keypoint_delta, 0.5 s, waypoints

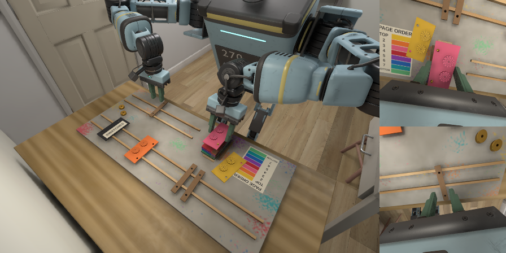R -139 481 637, -1 100 0, -86 -1 51, 31. L 91 480 434, -13 98 -15, -79 -1 62, 54. Base. Camera 561, -1 72 70, 100 2 0

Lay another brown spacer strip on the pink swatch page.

R497505497501500499501500500 L501510499502500499494501505 B500500500
